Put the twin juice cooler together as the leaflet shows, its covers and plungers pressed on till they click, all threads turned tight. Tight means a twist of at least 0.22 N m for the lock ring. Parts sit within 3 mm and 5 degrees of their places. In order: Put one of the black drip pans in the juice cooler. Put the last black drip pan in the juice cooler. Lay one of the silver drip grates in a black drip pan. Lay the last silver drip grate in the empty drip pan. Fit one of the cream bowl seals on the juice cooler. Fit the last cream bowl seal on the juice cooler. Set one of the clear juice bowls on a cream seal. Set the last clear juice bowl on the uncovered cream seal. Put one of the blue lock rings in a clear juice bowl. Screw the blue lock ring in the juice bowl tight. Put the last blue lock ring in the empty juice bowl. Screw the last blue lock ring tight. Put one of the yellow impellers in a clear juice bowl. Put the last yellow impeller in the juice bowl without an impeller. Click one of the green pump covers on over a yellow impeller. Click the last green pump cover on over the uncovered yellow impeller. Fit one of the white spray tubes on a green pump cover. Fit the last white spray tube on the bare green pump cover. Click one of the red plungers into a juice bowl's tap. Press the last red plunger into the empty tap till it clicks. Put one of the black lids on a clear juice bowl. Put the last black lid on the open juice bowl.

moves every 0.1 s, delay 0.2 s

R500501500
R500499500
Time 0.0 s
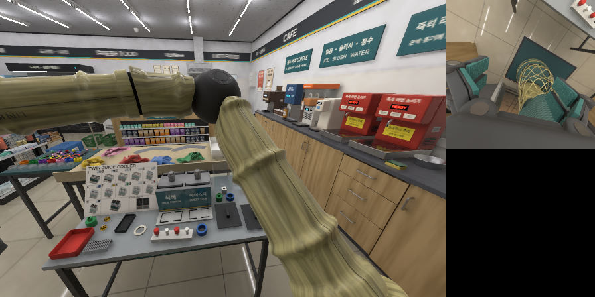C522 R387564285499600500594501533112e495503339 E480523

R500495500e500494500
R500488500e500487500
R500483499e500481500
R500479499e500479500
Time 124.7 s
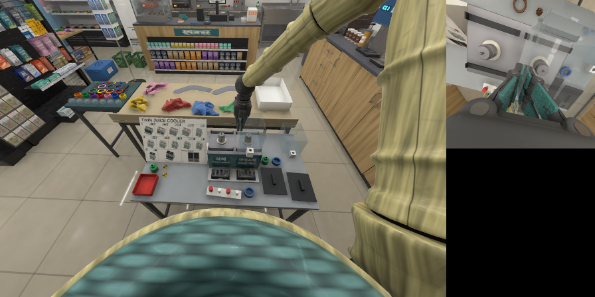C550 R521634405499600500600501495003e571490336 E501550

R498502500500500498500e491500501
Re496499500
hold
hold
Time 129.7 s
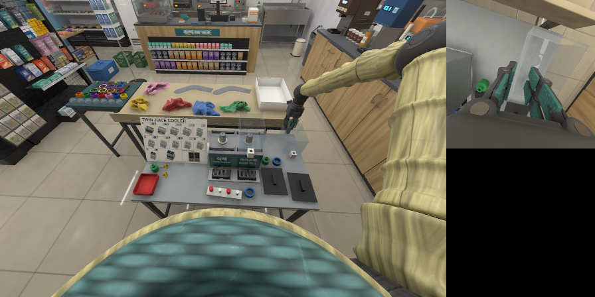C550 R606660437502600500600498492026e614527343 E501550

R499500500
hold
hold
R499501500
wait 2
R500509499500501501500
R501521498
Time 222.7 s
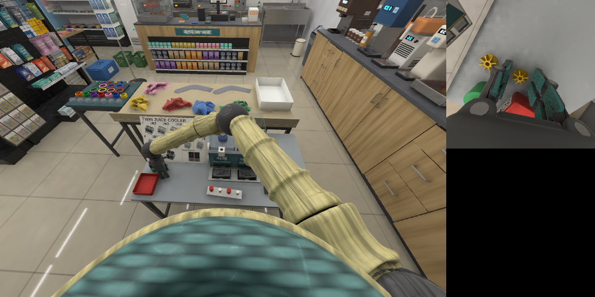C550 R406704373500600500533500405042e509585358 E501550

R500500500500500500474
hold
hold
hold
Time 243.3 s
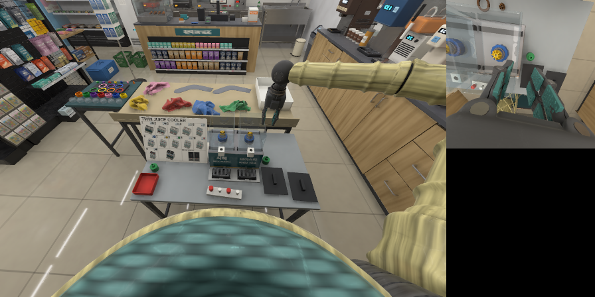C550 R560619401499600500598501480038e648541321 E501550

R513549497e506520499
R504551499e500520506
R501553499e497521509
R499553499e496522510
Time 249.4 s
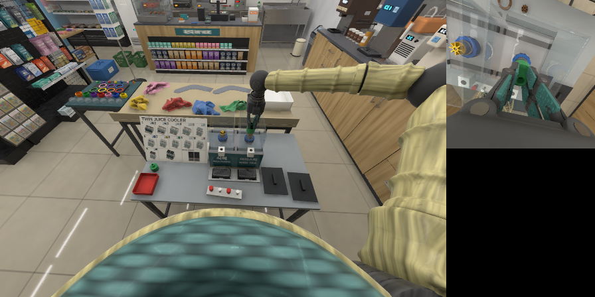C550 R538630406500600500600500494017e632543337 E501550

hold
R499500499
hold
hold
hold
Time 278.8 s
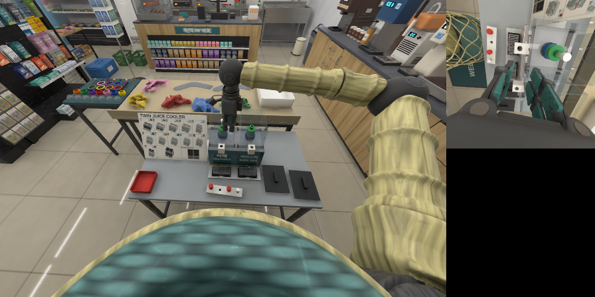C550 R508611379501600501525498597033e623558346 E501550

R509544469e512521493
R508547470e513524493
R508546471e511527494
R508546472499500501500
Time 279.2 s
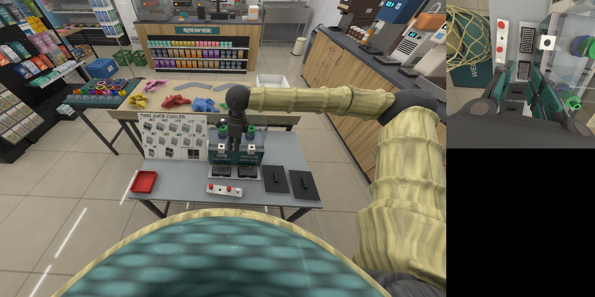C550 R513626363501600501526499597033e631565342 E501550

R507547472e510525492
R508547472e508528492
R508546473e506526493
R507547474e505527493
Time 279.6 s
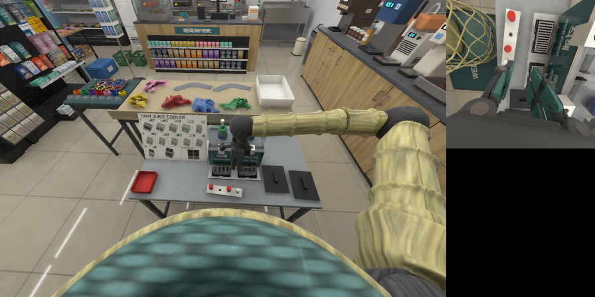C550 R516648350500600500526500597033e635577339 E501550

R506542480e504525493
R503536488e503521495
R501524495e499514498
R500511499
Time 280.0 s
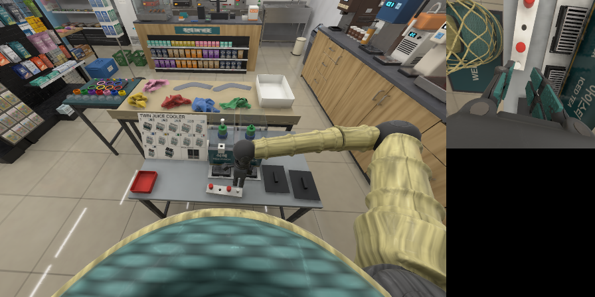C550 R519667340500600500526500597033e638588335 E501550

hold
hold
hold
hold
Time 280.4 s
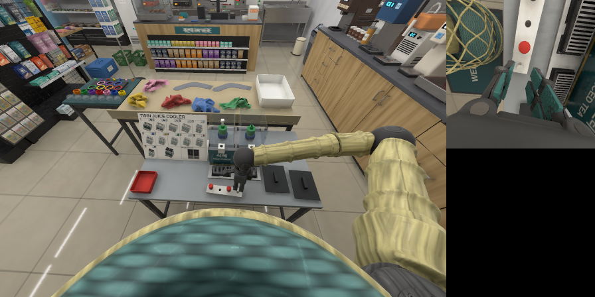C550 R520673339500600500526500597033e638592335 E501550

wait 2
R500508499
R500516499
R499525500e497515499
R499529500e497519498
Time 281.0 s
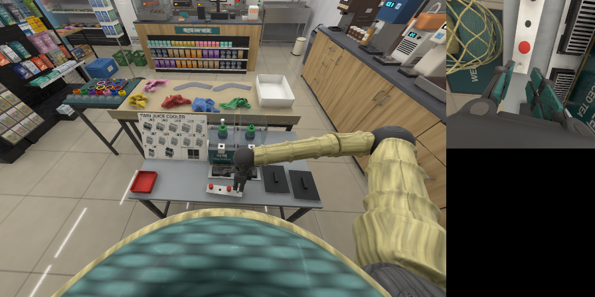C550 R520674338500600500526500597033e638592335 E501550

R500524499
R500515499
R499507500
hold
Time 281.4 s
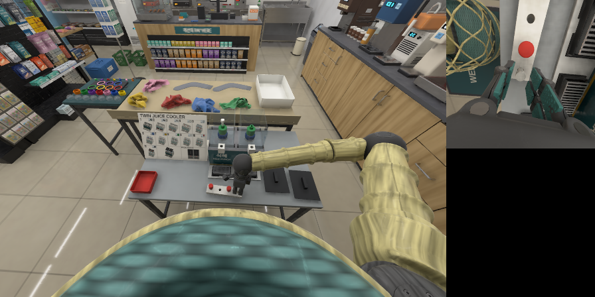C550 R520685338500600500526500597033e636598334 E501550

hold
R500500500500500500474
hold
hold
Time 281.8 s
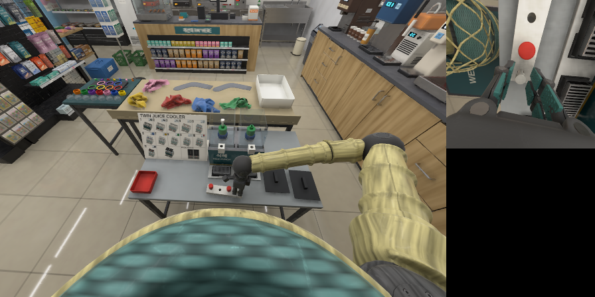C550 R519687338500600500526500597033e636599334 E501550

hold
hold
hold
hold
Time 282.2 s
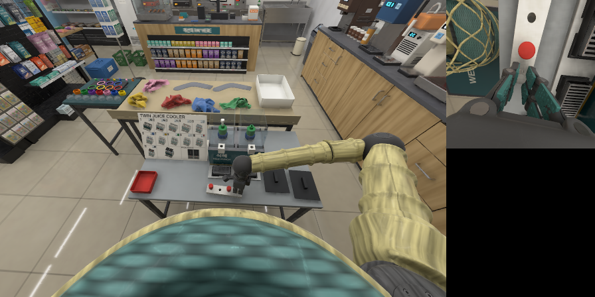C550 R519687338500600500526500597015e636599334 E501550

hold
R500491500
R500479501
R502465507e505480500
R503456514e508475499
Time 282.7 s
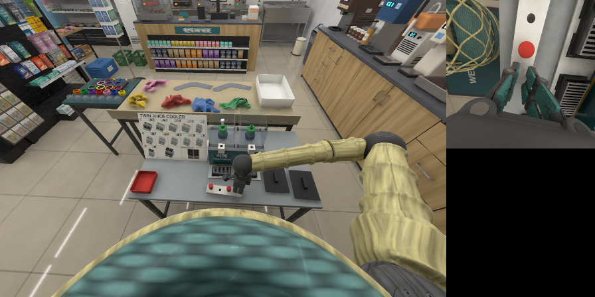C550 R520684338500600500526500597015e636598334 E501550

R505452518e506471499
R505451520e506469499
R505451521e506470498
R505452521e504472498
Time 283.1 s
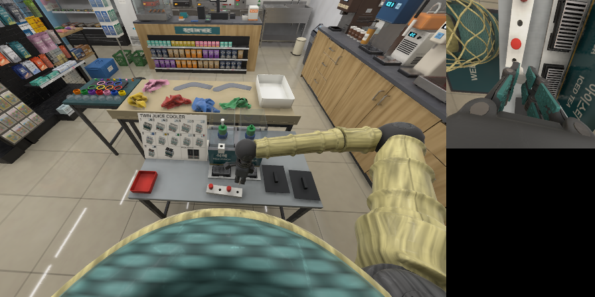C550 R521664344500600500526500597015e639587334 E501550

R506452521e504473497
R506451521
R505451521e503474497
R505452521e500478498
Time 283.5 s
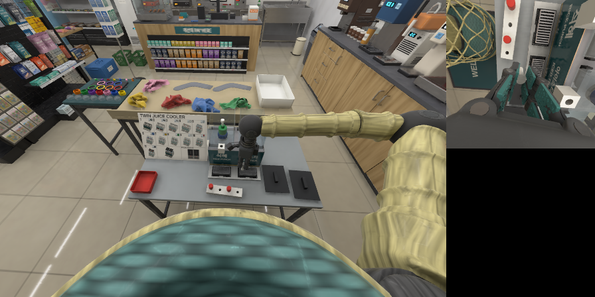C550 R524643353500600500526500597015e642575333 E501550

R505453522e500476498
R506453524e499475498
R507456527e498480499
R508460532e497482500
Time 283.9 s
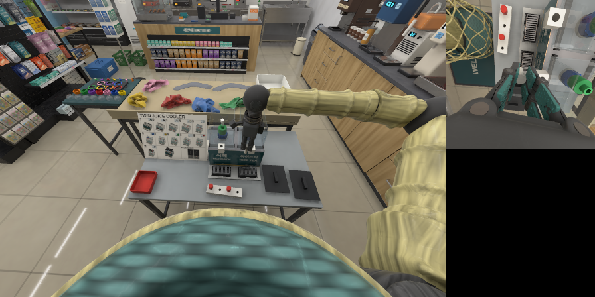C550 R527620363500600500525500597015e643563331 E501550

R510469539e495486502
R512479545e494493504
R513495549e492501507
R514509550e493505507
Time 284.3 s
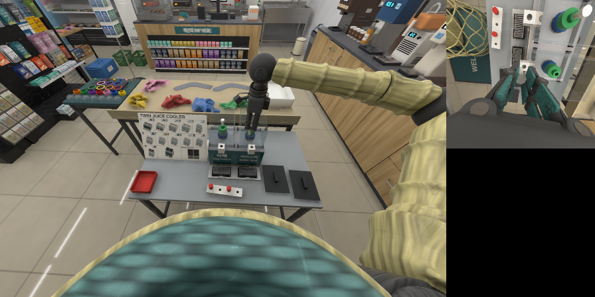C550 R531604378499600499525501597015e642555331 E501550

R514519549e491509509
R512524544e493512508
R508526530e495513506
R504526516e498511503
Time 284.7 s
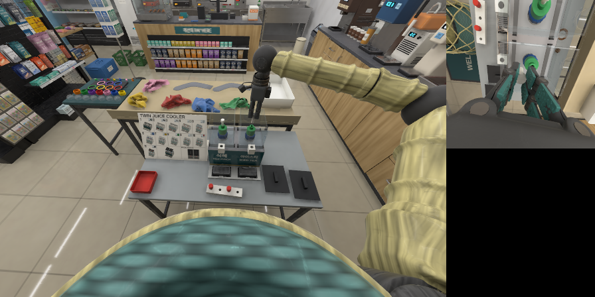C550 R537609402499600499525502597015e638558335 E501550

R501518505e500508501
R500507501
hold
hold
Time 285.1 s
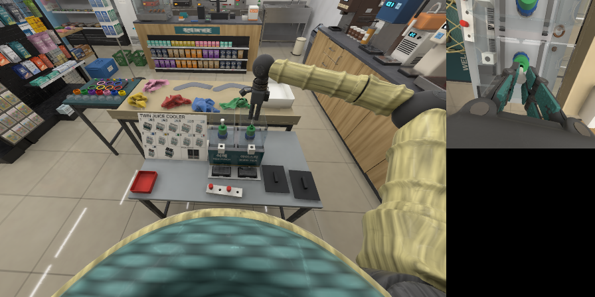C550 R539616406500600500525500597015e637562336 E501550

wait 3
R500505500500500499500
R500510500
R500511500
R499510500
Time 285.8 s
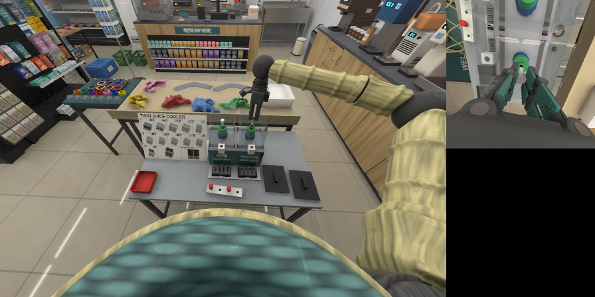C550 R539617406500600500525500597015e637562337 E501550

R499511500
R499513500e501509500
R500513500
R500511499
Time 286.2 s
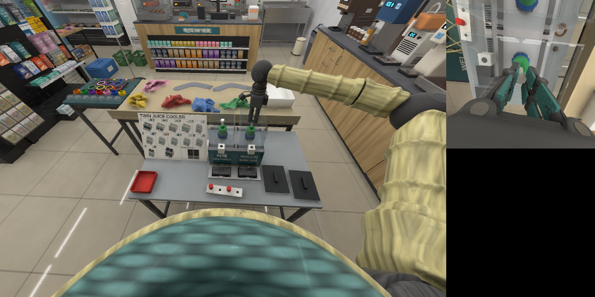C550 R539622406500600500525500597015e637563337 E501550

R500504499
R500502500
R500501500
hold
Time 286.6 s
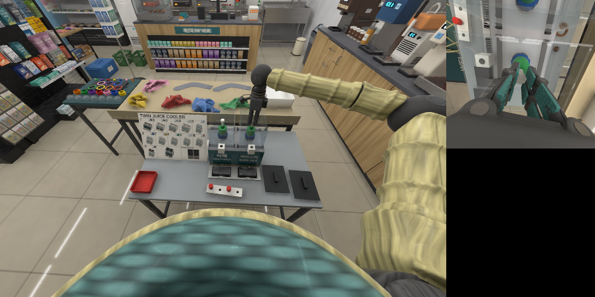C550 R539625406500600500525499597015e637565337 E501550

hold
R499501500500500500514
hold
hold
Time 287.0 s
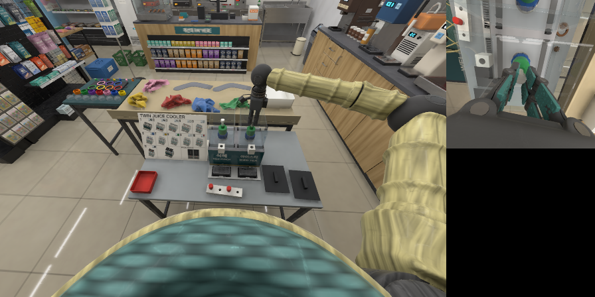C550 R539624406500600500525500597015e637565337 E501550

R500501500
hold
hold
hold
hold
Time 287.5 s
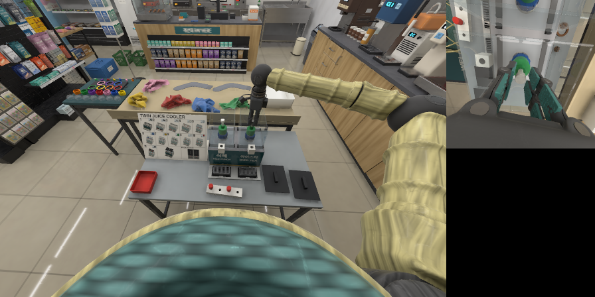C550 R539625406500600500525500597030e637565337 E501550

R499495500
R499485500
R496476495500502500500e499491500
R490472488500507500500e497489501
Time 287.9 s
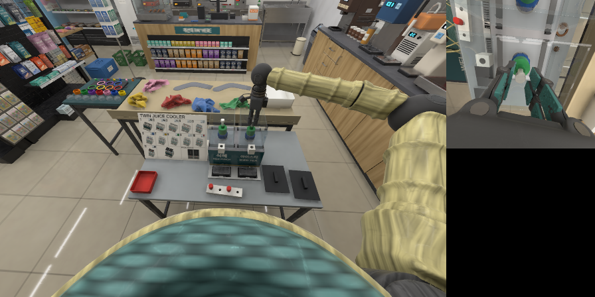C550 R539623406500600500525500597029e637565337 E501550

R483477480500512500510e497488501
R477486473500516500500e495491503
R473492469500518500500e494493504
R472495468500518500500e491494506
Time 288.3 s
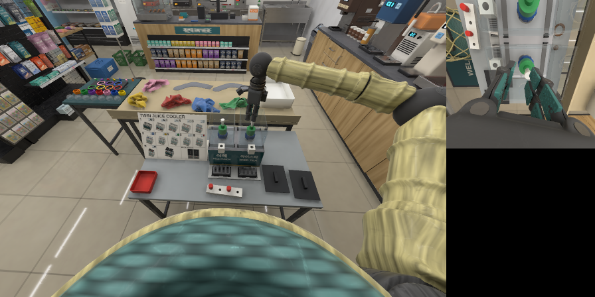C550 R534612400500600500538500593034e636560337 E501550

R473495468499519500500e491493506
R473496469499519500500e489491507
R473499470499519500500e488494508
R475504471500519500500e488497508
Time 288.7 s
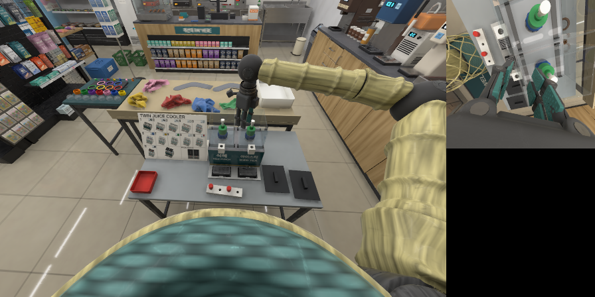C550 R522610386500600500563499578039e633556339 E501550

R475511471500518501500e489500508
R473519469499517501500e485504511
R474529469499517500500e482510513
R475538471500516500500e483515513
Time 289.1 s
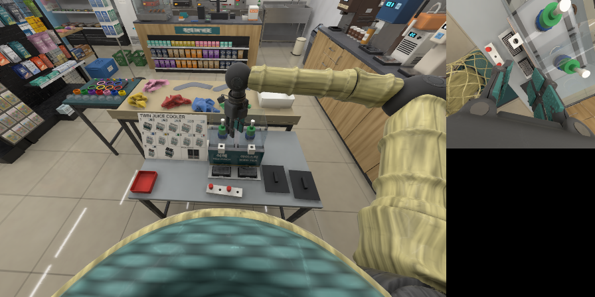C550 R510612373500600501582500558039e628555343 E501550

R477543473500515501500e484518512
R478544474499515501500e481523513
R479544474499515500500e481524513
R479545475500515500500e479525512
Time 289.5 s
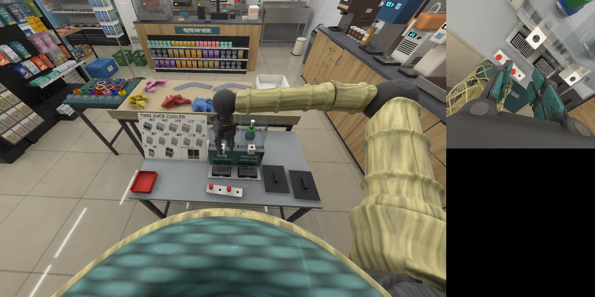C550 R500629361500600500593500536039e620560348 E501550

R479545475500515500500e479527512
R479544474500515501500
R479544475500515501500e475528510
R479547475500515500500e475535509
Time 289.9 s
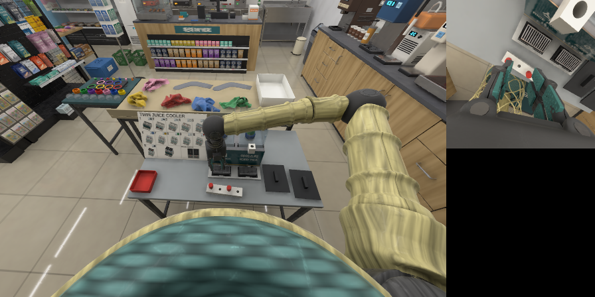C550 R490648350501600500599499514039e610571354 E501550

R484542482500512500500e480534505
R491536489e488525502
R496524495500502501500e495515500
R499511498e499508499
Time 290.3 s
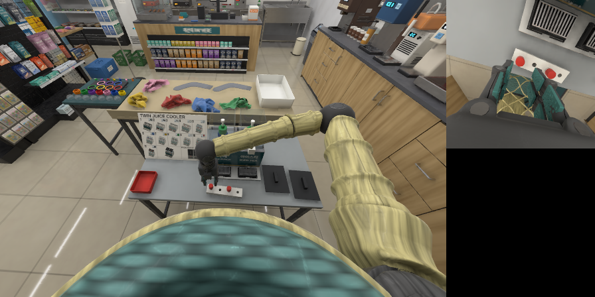C550 R483668341501600500600499495039e600585358 E501550

hold
hold
hold
R500501500
hold
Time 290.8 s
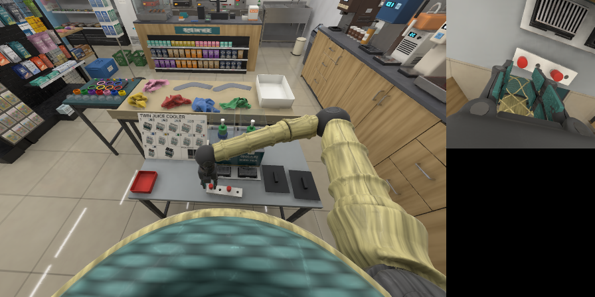C550 R482672340500600500600500494039e599589358 E501550

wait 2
R500508500
R500517499
R500527499e497517498
R500532500e497521497
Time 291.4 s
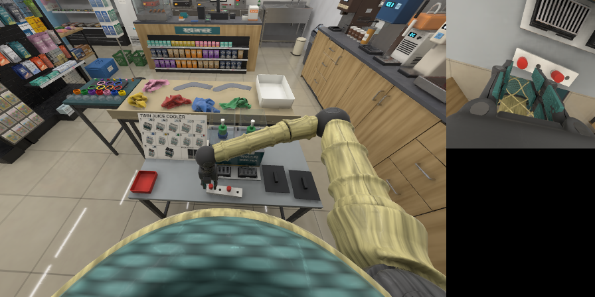C550 R482674340500600500600500494039e599590358 E501550

R500526500e498514498
R500515499e498507499
R499507499e499503500
Re500502500
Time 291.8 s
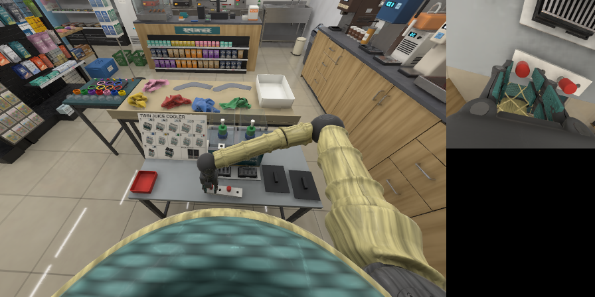C550 R482686340500600500600500494039e597597357 E501550

hold
R500500500500500500474
hold
hold
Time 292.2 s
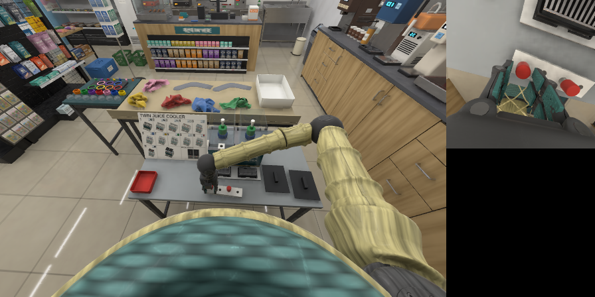C550 R482686340500600500600500494035e597597357 E501550

hold
hold
R500501500
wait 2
R500492500
R500482501e502490501
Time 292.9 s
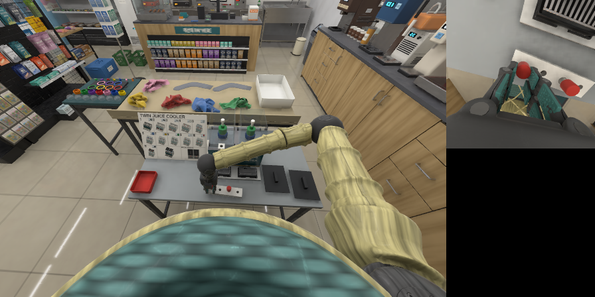C550 R482686340500600500600500494024e597597357 E501550

R501468504e505483501
R503458507e507475501
R505454512e508468501
R506455517e511467500
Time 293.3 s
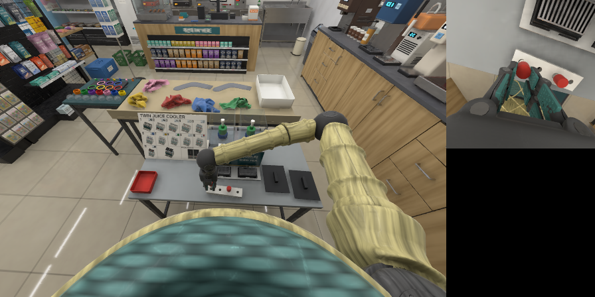C550 R483676341500600500600500494024e599593357 E501550

R507455520e511470498
R507455521e512472496
R509457522e512472496
R509459524
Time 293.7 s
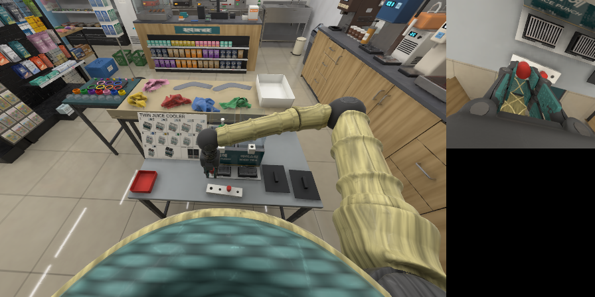C550 R485655348500600500600500494024e603579357 E501550

R511463529e512479494
R513465534e514482493
R514473537e511488494
R515478539e511490494
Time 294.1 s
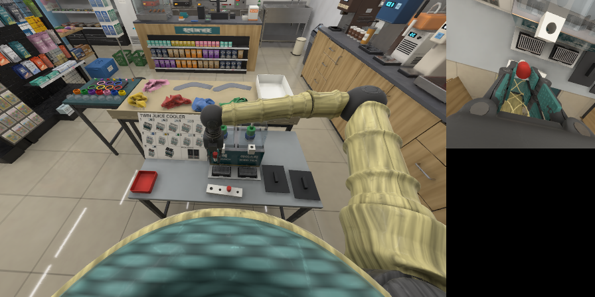C550 R491636362500600499600500494024e611566354 E501550

R513487534e509492495
R509494525e505495497
R505496513e501498499
R501499504
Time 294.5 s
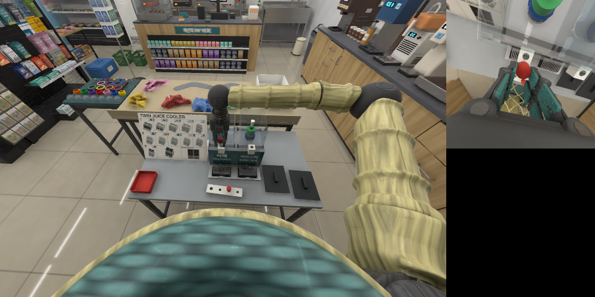C550 R496629375500600499600500494024e614563352 E501550

hold
R500501500501500500500
hold
hold
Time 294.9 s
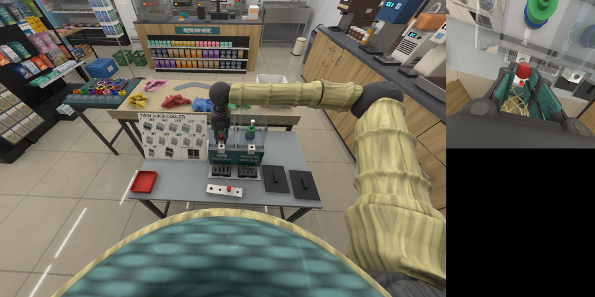C550 R497628377500600500600500494024e615563352 E501550

hold
R499505500499500499500
R499510500499500498500
R499511500
R500509499
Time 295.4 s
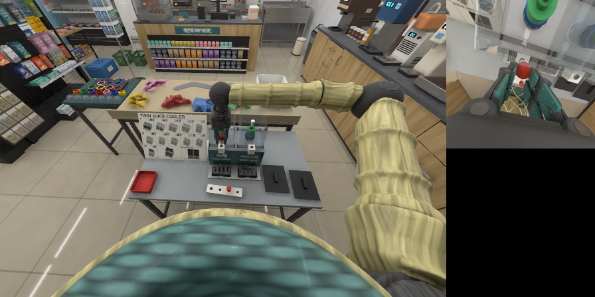C550 R497629377500600500600500494024e614563352 E501550

R500508499
R500507500e501505500
Re501505500
R500502500
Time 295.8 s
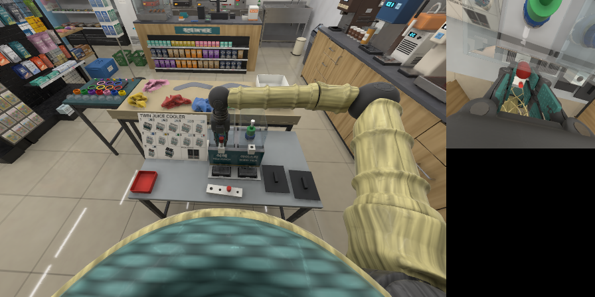C550 R497633377501600499600498494024e613564352 E501550

hold
hold
R499508500
R499515500
